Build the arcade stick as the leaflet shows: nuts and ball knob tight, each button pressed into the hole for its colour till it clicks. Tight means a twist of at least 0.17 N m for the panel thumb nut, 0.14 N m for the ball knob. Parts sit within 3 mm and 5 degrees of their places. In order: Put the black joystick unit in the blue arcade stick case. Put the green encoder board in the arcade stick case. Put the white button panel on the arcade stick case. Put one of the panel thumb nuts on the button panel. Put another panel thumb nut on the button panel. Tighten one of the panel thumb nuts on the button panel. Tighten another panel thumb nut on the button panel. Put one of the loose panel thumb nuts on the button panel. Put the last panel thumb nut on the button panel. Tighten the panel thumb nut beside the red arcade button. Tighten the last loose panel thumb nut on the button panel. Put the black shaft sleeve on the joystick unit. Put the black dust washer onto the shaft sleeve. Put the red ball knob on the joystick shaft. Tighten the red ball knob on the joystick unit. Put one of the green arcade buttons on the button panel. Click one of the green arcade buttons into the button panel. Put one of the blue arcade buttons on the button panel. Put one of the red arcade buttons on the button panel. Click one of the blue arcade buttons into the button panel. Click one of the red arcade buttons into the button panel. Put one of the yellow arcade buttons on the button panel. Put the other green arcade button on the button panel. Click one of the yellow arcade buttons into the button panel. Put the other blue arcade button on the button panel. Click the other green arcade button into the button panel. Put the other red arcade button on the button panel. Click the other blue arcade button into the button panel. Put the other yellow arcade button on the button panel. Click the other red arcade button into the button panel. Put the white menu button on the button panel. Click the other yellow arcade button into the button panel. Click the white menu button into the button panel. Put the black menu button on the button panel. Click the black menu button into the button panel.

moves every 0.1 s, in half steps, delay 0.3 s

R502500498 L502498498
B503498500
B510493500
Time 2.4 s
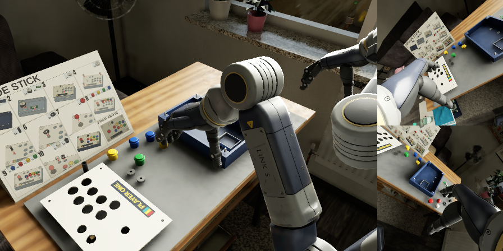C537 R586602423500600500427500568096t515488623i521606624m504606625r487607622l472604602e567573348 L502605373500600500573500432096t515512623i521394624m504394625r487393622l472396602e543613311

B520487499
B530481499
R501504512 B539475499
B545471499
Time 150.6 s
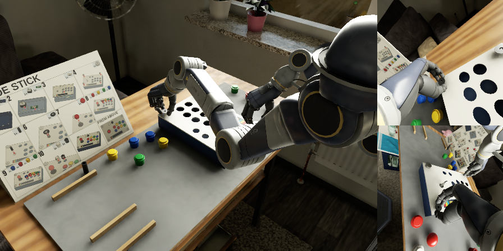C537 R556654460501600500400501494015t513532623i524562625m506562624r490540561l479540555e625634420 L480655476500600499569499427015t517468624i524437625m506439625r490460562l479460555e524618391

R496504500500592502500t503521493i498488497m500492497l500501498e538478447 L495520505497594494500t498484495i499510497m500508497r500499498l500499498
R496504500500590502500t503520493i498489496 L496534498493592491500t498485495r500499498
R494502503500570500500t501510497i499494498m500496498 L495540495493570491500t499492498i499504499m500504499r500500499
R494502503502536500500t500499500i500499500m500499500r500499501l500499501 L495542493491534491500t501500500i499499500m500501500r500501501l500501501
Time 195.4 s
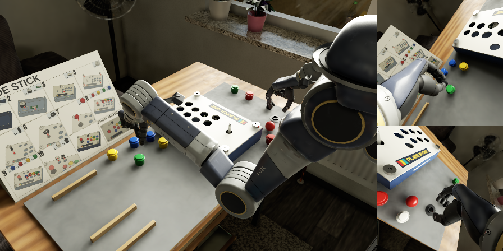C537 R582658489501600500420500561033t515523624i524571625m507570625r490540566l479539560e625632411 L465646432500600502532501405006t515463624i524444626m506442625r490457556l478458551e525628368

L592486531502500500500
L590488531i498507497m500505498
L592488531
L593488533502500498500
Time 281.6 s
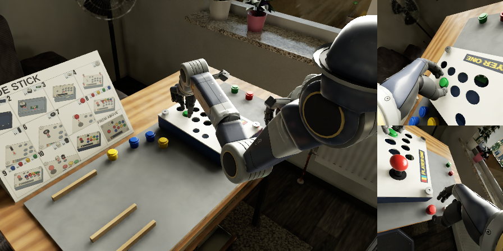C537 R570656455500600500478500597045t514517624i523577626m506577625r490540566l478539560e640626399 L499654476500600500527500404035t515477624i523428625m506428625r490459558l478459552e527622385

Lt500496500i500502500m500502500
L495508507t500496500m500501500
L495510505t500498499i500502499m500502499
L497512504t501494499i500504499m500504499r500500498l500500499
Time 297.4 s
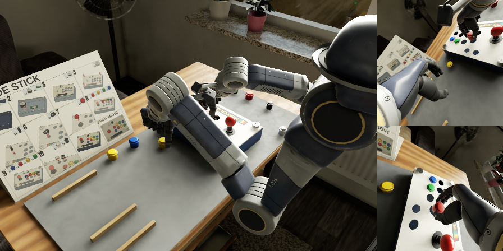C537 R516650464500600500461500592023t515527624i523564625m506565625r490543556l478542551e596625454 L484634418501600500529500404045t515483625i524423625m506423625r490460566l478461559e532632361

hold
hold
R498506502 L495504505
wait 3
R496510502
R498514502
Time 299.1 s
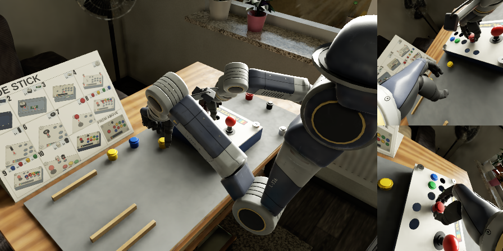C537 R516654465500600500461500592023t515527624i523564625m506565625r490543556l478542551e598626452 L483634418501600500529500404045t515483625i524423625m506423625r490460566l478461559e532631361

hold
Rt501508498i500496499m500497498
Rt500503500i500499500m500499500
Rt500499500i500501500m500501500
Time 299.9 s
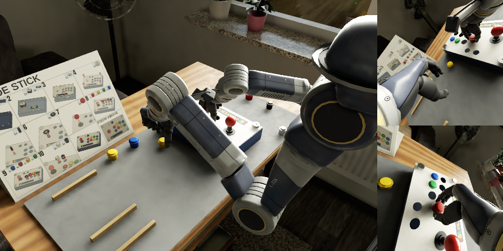C537 R517655465500600500461500592025t515525624i524566625m506566625r490543556l478542551e599626452 L483634418501600500529500404045t515483625i524423625m506423625r490460566l478461559e532631361

R494500501r500497504l500499503
R496498500r500500505l501498505
R496494500t500505500i500496500m500496500r500499507l501499506
R494494501t500509500i500491500m500491500
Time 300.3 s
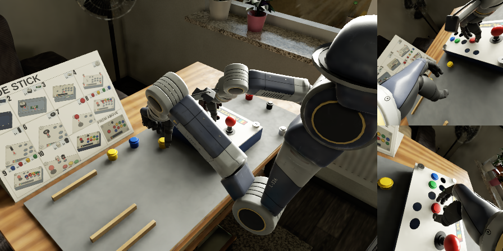C537 R516655465500600500461500592034t515522624i524571625m506571625r490542558l478540553e599626452 L483634418501600500529500404045t515483625i524423625m506423625r490460566l478461559e532631361

R494496503t501505500i500498500m500498500r500499503
Rt500502500i500498500m500498500r500500501
R496504502t500504500i500495500m500495500
Rt500504500i500495500m500495500
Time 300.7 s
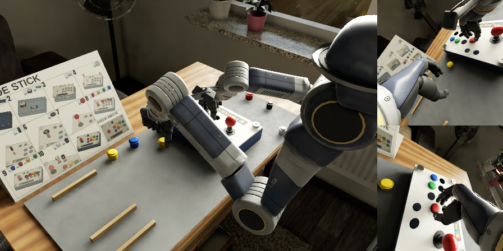C537 R517653464500600500461500592027t515526624i524567625m506568625r490540565l479539559e598626452 L483634418501600500529500404045t515483625i524423625m506423625r490460566l478461559e532631361

R496510500t500504500i500496500m500496500
R496514502t500503499i500498499m500499499
R494516503t501507498i499496499m500497499r500500498l500500499
R494518503t500501500i500499500m500499500r500500501l500500501
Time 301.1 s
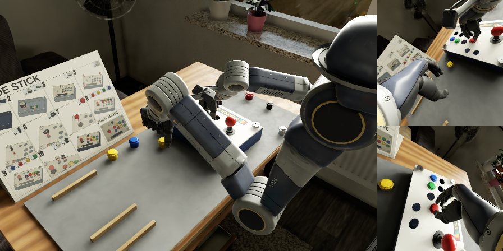C537 R517652464500600500461500592016t515531624i524562625m506562625r490540566l479539559e598626453 L483634418501600500529500404045t515483625i524423625m506423625r490460566l478461559e532631361

R496522500t500503500i500498500m500498500r500500499l500500499
R496524500t500503500r500501498l500500498
R496524500t500504499m500498499r500500497 L497506504
Rt501504498i499498499m500497498r500500497l501501497
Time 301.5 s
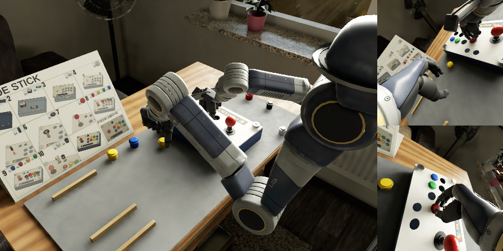C537 R516654465500600500461500592010t515535623i523559625m506560624r490540565l479539559e598626452 L483634418500600500529500404045t515483625i524423625m506423625r490460566l478461559e532631361

R496524502t501502499r500500497
Rt501501500i500499500m500497499r500500497l501501498
Rt501505499i500498499m500496498r500500497l500500498
R498518502t502506499l500500498 L495504507
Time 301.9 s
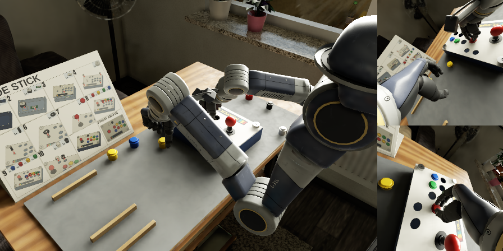C537 R516655464499600500461500592009t514536623i523558625m506561625r490540562l479540556e598626452 L484634418500600500529500404045t515483625i524423625m506423625r490460566l478461559e532631361

R498496502500498498500t501500500i500503500m500500499r499500500l501500500 L493512523500508500500
R501472512500496498500t501489501i501512501m500509500r499500503l500500503 L491520541500518500500
R515466544502490500500t500480502i500518501m500515501r500500504l500499503e538510499 L491528558500526500500
R533476577502484500500t500482502i500515501m500514501e560516499 L492534569500532500500
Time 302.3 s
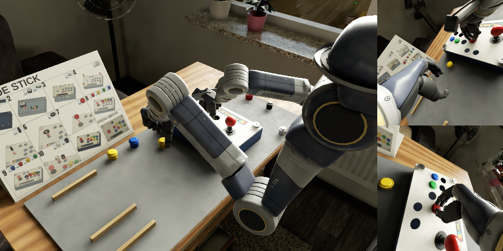C537 R516655464500600500461500592008t515537623i523558624m506562625r490540559l479540554e598626452 L483635418500600500528500404045t515483625i524423625m506423625r490460566l478461559e532631361

R541490592500480500500r500500502l500500502 L493536575502534502500
R542498598500480500500t500496500r500500502l500500502 L491538574502534502500
R540504598500480498500r500500502 L489542572500536500500
R540506598500480498500r500500502l500500501 L488544570500534500500
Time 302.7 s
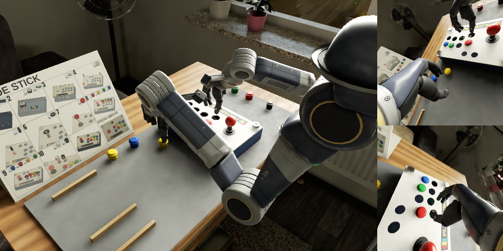C537 R520648473500600500454500589039t515521624i524574625m506574625r490540563l479539557e603626455 L482640429501600499511499401045t515483625i524423625m506423625r490460566l478461559e527629366

R540508598502480500500l501500501 L489542558502528500500
R540510596502480500500 L491538543502522500500
R540510596500478500500 L493534525502514502500
R542512598500478500500e539500505 L493530513502506502500
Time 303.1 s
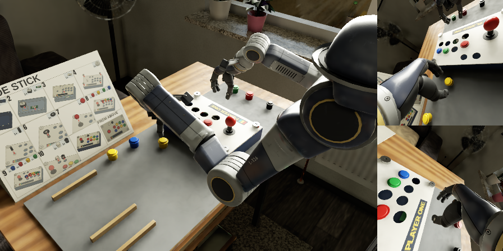C537 R530647494500600499441501581045t515517624i524577626m506577625r490540565l478539559e611627456 L481648444500600499484499401045t515483625i524423625m506423625r490460566l478461559e519625373

R542516596500480500500e539496509 L495524507
R537518592500482500500 L495516505
R532520581500484500500
R524522564502486500500 L492508503
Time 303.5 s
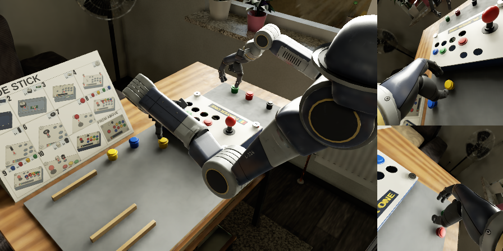C537 R540649516500600500429500571045t515517624i524577626m506577625r490540566l479539559e616625462 L480654449500600500473500404045t515483625i524423625m506423625r490460566l478461559e517622376

R513526541502492500500
R502528518500496500500
R497524506 L495506505
R497518504 L495506505
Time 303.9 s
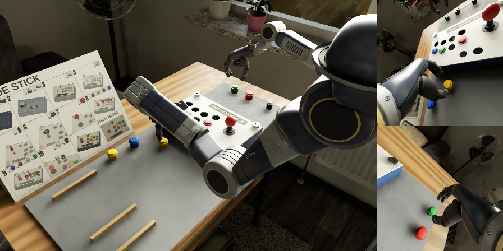C537 R549652534500600500421500561045t515517624i524577626m506577625r490540566l479539559e618620469 L480656450499600500473500404045t515483625i524423625m506423625r490460566l478461559e517622376

hold
hold
R494506503
hold
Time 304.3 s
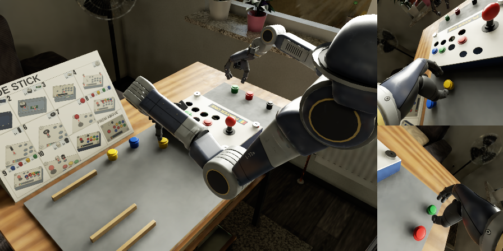C537 R549656535500600500420500560045t515517624i524577626m506577625r490540566l479539559e618620469 L480656449499600500473500404045t515483625i524423625m506423625r490460566l478461559e517622376

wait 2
L495524505500502498500
L493542505
L493550505
L493548505
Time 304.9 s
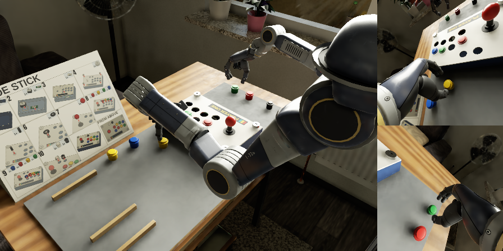C537 R549656534500600500420500560045t515517624i524577626m506577625r490540566l479539559e618621469 L480656449499600500473500404045t515483625i524423625m506423625r490460566l478461559e517622376

L495536505
L495524505t500495500i500504500m500505500
L495516505500502500500t500487500i500511500m500512500
Li500512500
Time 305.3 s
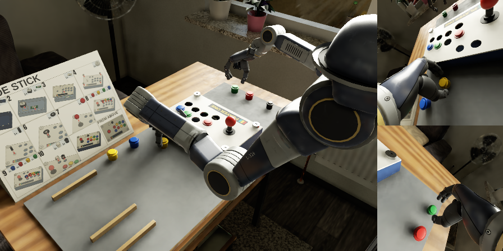C537 R549656534500600500420500560045t515517624i524577626m506577625r490540566l479539559e618621469 L480664449500600500472500404045t515483625i524423625m506423625r490460566l478461559e518623375

L493508505t500497499i500501500m500502499
Lt500494498i500501499m500503498r500500499l501500499
L493506505500498500500t500489497i499503499m500505498r500500497l501500497
hold
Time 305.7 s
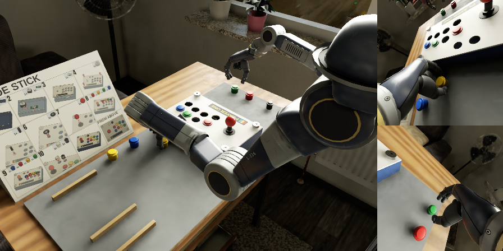C537 R549656534500600500420500560045t515517624i524577626m506577625r490540566l479539559e618621469 L480667449500600500472500404030t515475625i524430625m506431626r490460566l478461559e518623375

L495508505t500493499i500503500r500500497l501500497
L495506505500502500500r500500497
L495500505t501493498m499506498r500500497l500499498
L495494505t501491498i499504499m499507498r500500497l500500498
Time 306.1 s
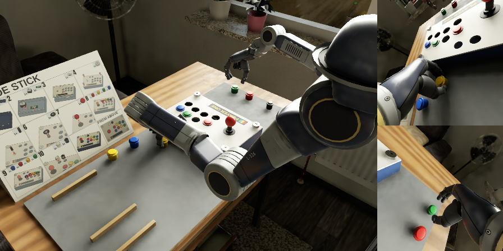C537 R549656534500600500420500560045t515517624i524577626m506577625r490540566l479539559e618621469 L480667449500600500472500404023t515471624i523433625m507432625r490460563l479461557e518623375

L495484505
L495476505t500490498r500499497l500499498
L493472505l500499498
L493476505i500504499
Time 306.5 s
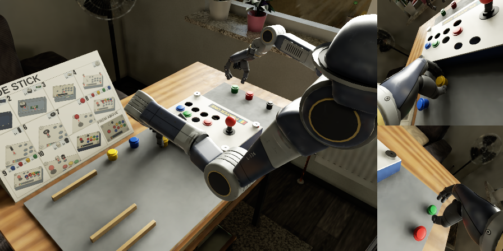C537 R549656535500600500420500560045t515517624i524577626m506577625r490540566l479539559e618621469 L480666449500600500472500404023t516471624i524433625m506433625r490460560l479460554e518623375

L495488505r499499499l500499499
L494500503
hold
Lr500498499
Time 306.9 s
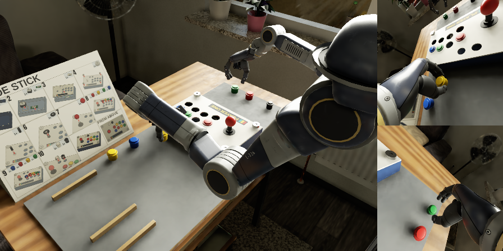C537 R549656534500600500420500560045t515517624i524577626m506577625r490540566l479539559e618621469 L480660449500600500472500404023t516471624i523434625m506433625r491459557l479459552e517622376

L497502506
L506482513500498498500
L517460522
L541454535
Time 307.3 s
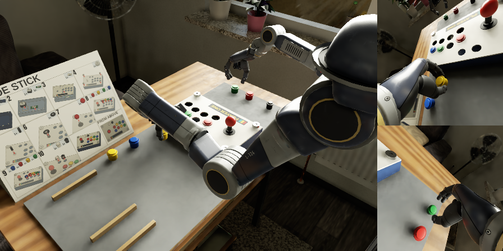C537 R549656534500600500420500560045t515517624i524577626m506577625r490540566l479539559e618621469 L480658449500600500472500404023t516471624i524434625m506433625r490458556l478459551e517622376

L565460551500498500500e540518501
L578472561
L578484563500498500500
L565498555500498500500
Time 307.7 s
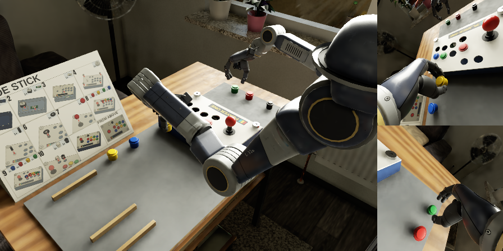C537 R549656534500600500420500560045t515517624i524577626m506577625r490540566l479539559e618621469 L483651452500600500473500404023t516471624i524434625m506433625r490457556l478459551e518622377

L550512544
L527522527
L508528513
L499526506
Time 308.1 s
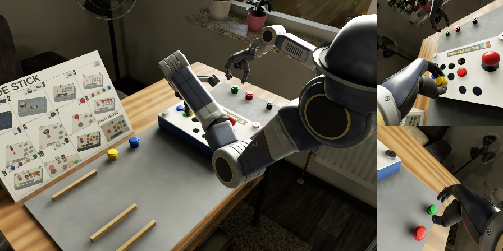C537 R549656535500600500420500560045t515517624i524577626m506577625r490540566l479539559e618621469 L502645466500600500474500403023t516471624i524434625m506433625r490457556l478459551e523622382

L497518504
hold
hold
hold
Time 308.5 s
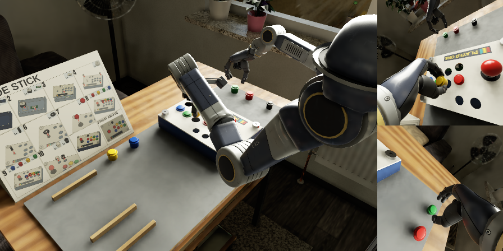C537 R549656535500600500420500560045t515517624i524577626m506577625r490540566l479539559e618621469 L507649469500600500475500403023t516471624i524434625m506433625r490457556l478459551e524623383

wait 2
L493510505
L493516507
L495518507
L495516505t499490497m501506498
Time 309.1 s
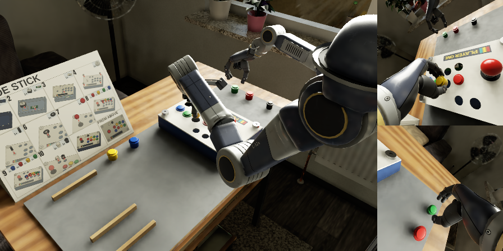C537 R549656535500600500420500560045t515517624i524577626m506577625r490540566l479539559e618621469 L507650469500600500475500403023t516471624i524434625m506433625r490457556l478459551e525623382

L494516503
L495518505
L497518504
L497516504
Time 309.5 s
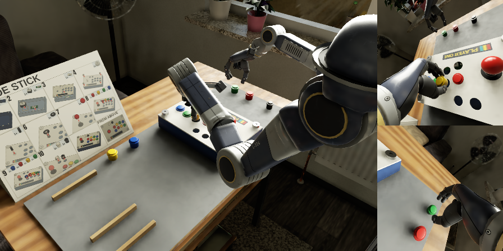C537 R549656535500600500420500560045t515517624i524577626m506577625r490540566l479539559e618621469 L506653469500600500474500403023t515471624i524434625m506433625r490457556l478459551e525623382

L495512505
L495510505
hold
hold
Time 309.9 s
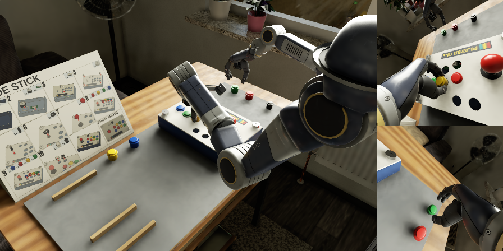C537 R549656534500600500420500560045t515517624i524577626m506577625r490540566l479539559e618621469 L507655469500600500475500403023t515472624i524434625m507433625r490457556l478459551e525623382

R495524507 Lt501492498i499503499m499505498
R495542507 Lt500497500i500501500m500502500
R495550505 Lt500501500i500499500m500499500
R495548505 Lt500502500i500498500m501498500
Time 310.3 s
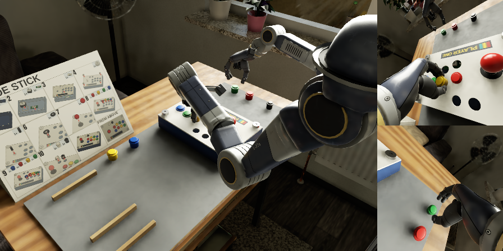C537 R549656535500600500420500560045t515517624i524577626m506577625r490540566l479539559e618621469 L507655469500600500475500403023t515471624i524434625m507433625r490457556l478459551e525623382

R495538505 L495504505t500503500i500496500m500497500
R497526504t500504500i500495500m500496500 Lt500504500i500496500m500496500
Rt500512500i500487500m500488500 L495502505i500498500
R497510504t500512500m500488500 L497500504
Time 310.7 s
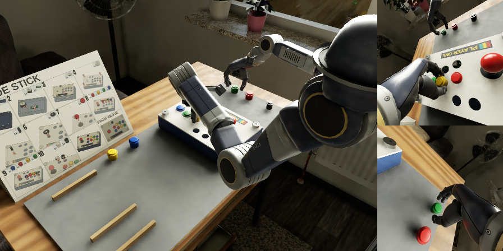C537 R549664535500600500420500560045t515517624i524577626m506577625r490540566l479539559e618621468 L507655469500600500475500403026t515473624i524433625m507432625r490457556l478459551e525623382

Rt500504499i500498499m500498499 L497498504t500502500i500499500r500501502l500501503
R494508503t500508498i500497499m500498499r500500498l500500498 L497496504t500495500i500503501m499505500r500503510l501502509
Rt501511497i499495498m500496498r500500497 L495494505i500510501m499511500l501502508
Rl500500497 L495496505t500498500i500505500m500505500
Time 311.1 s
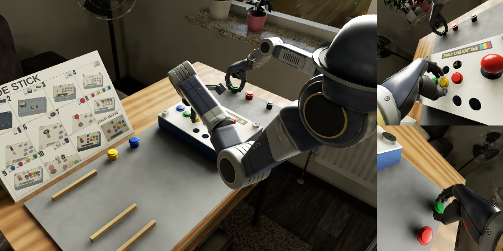C537 R549667535500600500420500560025t515526625i524566626m506566625r490540566l479539559e618622467 L507654469500600500475500403033t515477624i524430625m507428625r490457556l478459551e525623382

Ri499494499r500500497 Lt501494499m500502499r500500501l500500501
Rr500500497l501501498 Lt500497500i500503500m500503500r500500501
R495502505r500500497l501501498 L495506505t500496500i500504500m500504500
R495494505r500500497l500501498 L495510505t500497500
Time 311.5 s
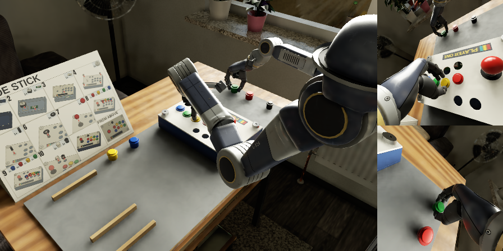C537 R549667535500600500420500560023t515529624i524566625m506566624r490540563l479539557e618622467 L507652469500600500475500403023t515473624i524436626m506436625r490460566l479461560e525623382

R495484505 L495514505t500498499i500502499
R497476504r500501497l500500498 L497516504t501494499i499504499m500503499r500499498l500500499
R496472502 L497518504t500501500i500501500m500501500r500499500l501500500
R494474503l500501498 L497522504t500497499i500502499m500502499r500500499l500500499
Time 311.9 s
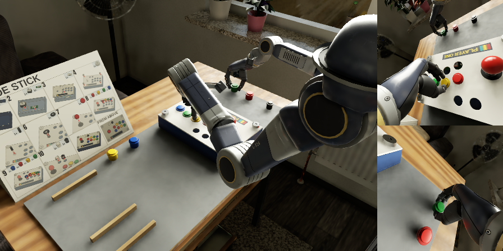C537 R549666535500600500420500560023t515528624i524566625m506566624r490540560l479541554e618622467 L506653469500600500475500403015t515469624i524439625m506439625r490460566l479461560e525623382

R495486505 L496524502t500497499m500502499r500500497l500500498
Rr499501499l500501499 L494524503
Lr500500497l500500497
L496522502t500496500i499502500m500504499r500500497
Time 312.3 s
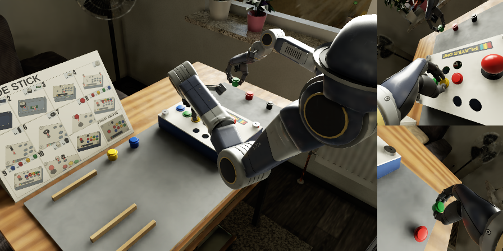C537 R549659535500600500420500561023t515528624i524566625m506566624r490541557l479541552e618621468 L507654469500600501475501403010t515466623i524442625m506440625r490460566l479461559e525623382

Rr500502499 Lt500495499i499503500l501499498
Lt500494498m500505498r500500497l501499498
hold
Lt500493499i499503499r500499497l500500498
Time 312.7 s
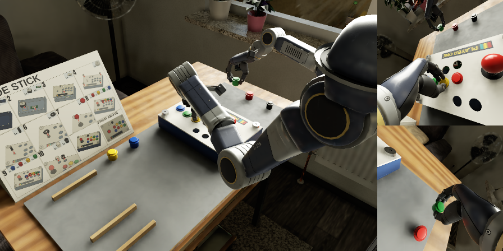C537 R549658535500600500420500560023t515528624i524566625m506566624r490542556l478542551e618621469 L506655469500600501475501403010t515465623i524441624m506439625r490460561l478461556e525623382

R483502496 L494510501498500498500t500496499i500501499m499503498r500499499l500500499
R468494482e519518474 L494484501498498498500t500505501i500493501m500495500r500500502l500500502
R450484466500498498500 L471466493500494500500t500516502i501485501m500487500r500501504l500501506
R435476449 L433466480500486500500t500520502i500482501m500484501l500501505
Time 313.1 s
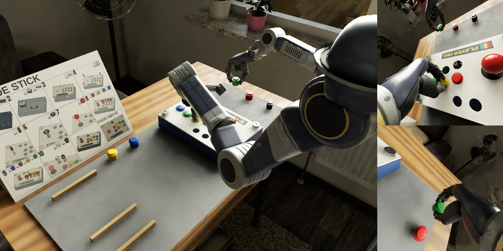C537 R549658535500600500420500560023t515528624i524566625m506566624r490543556l478542551e618621469 L506655469500600501475501403009t515465623i523442625m507440625r490459559l479460553e525623382

R426474440498498500500 L406482469500482500500i500488500l500501504
R422476441498498500500 L395496466500480500500r500500502
R423478443500496500500 L395506468500480500500
R425480443 L394510471500480500500r500500502
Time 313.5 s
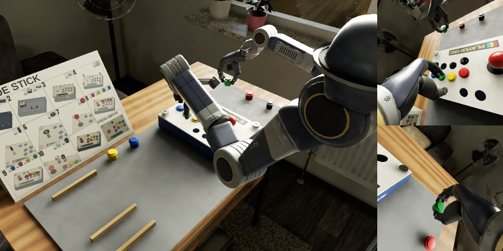C537 R538653525500600500420500560023t515528624i524566625m506566624r490543556l478542551e615621469 L497648466500600500482500402039t515479625i524426626m506426625r490460562l478461558e523622382

R425482443 L395512468498480500500r500500502
R422484441500498500500 L395516468498480500500
R420488441500496500500e479498494 L404520473500480500500r500500502
R420492441 L419524480500484500500
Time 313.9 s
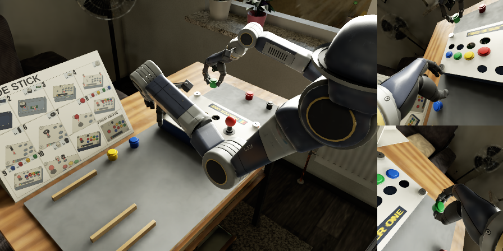C537 R522647511500600500419500558023t515528624i524566625m506566624r490543556l478542551e608620469 L475648457500600500498500400045t515484624i524423626m506423626r491460564l478461560e517620381

R429504446 L444528487500490500500
R445520458498498500500 L471530497500494502500
R463528476 L488530503
R481530492500498500500 L495522507
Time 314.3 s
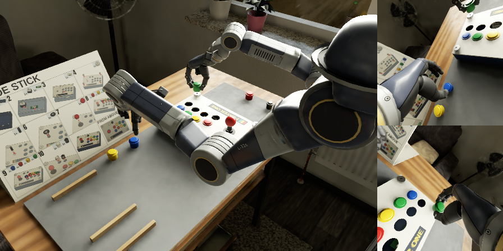C537 R508644499500600500418500557023t515528624i524566625m506566624r490543556l478542551e598616470 L459651451501600500510499400046t515484624i524423626m506423626r491460566l478461560e510617380

R492528501 L495514507
R494522503
hold
R494510503 L493506507
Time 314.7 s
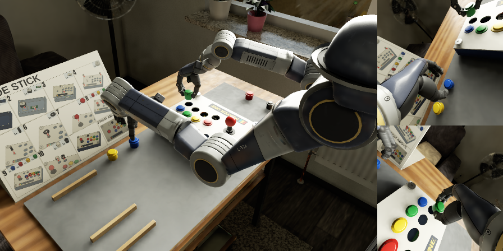C537 R501648492500600500418500557023t515528624i524566625m506566624r490543556l478542551e593615468 L456656449500600500513500401046t515484624i524423626m506423626r491460566l478461560e510617380

hold
hold
hold
hold
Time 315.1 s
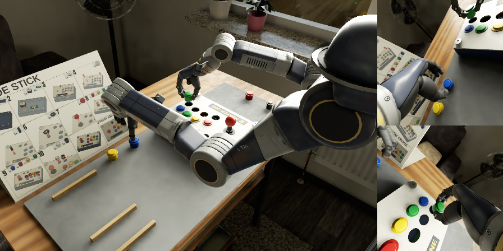C537 R501650492500600500417500556023t515528624i524566625m506566624r490543556l478542551e594616467 L456656449500600500513500401046t515484624i524423626m506423626r491460566l478461560e510617379

hold
hold
L493504505
hold
hold
L495506507
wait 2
R495510505
R495516505
R495518505
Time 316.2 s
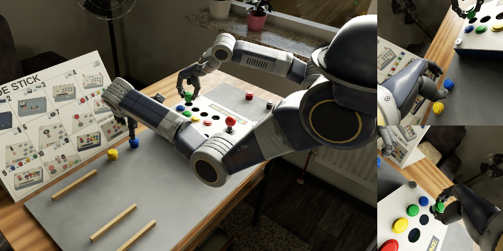C537 R501650492500600500417500556023t515528624i524566625m506566624r490543556l478542551e594616467 L456656449500600500513500401046t515484624i524423626m506423626r491460566l478461560e510617379

R494518503
R494518503
R494518503
R494518503
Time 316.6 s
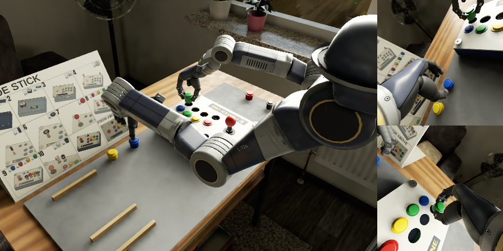C537 R501651493500600500417500556023t515528624i524566625m506566624r490543556l478542551e594616467 L456656449500600500513500401046t515484624i524423626m506423626r491460566l478461560e510617379

R495518505
R495514505
hold
hold
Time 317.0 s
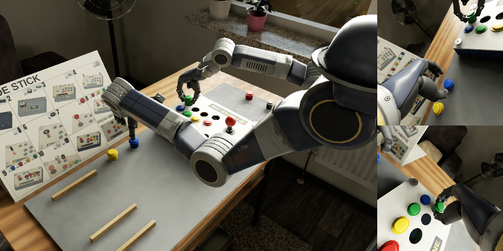C537 R501654492500600500417500556023t515528624i524566625m506566624r490543556l478542551e594617466 L456656449500600500513500401046t515484624i524423626m506423626r491460566l478461560e510617379

Rt501506499i500496499m500497500 L493526507
Rt500502500i500499500m500499500 L495546507
Rt500499500i500501500m500501500 L495554507500502498500
R494506503t500498500i500502500m500502500 L495552507
